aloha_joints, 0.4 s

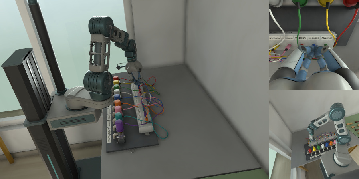R joints 33 -90 16 118 8 42 9, 420 187 92, 12 0 -99, 73 68 9, 1, tips 0 -9 160, 10 0 161, 0 10 160, -10 0 160. Torso joints 582. Base. Camera 291 -1046 782, 7 85 -52, 98 -14 -10
[0.575, -1.575, 0.287, 2.058, 0.135, 0.730, 0.163, 0.00, 0.000, -0.009, 0.160, 0.010, 0.000, 0.161, 0.000, 0.010, 0.160, -0.010, 0.000, 0.160, 0.582, 0.000, 0.000, 0.000]

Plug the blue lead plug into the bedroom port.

[0.573, -1.566, 0.293, 2.056, 0.125, 0.739, 0.160, 0.22, 0.000, -0.034, 0.159, 0.033, 0.000, 0.158, 0.000, 0.033, 0.158, -0.033, 0.000, 0.158, 0.581, 0.000, 0.000, 0.000]
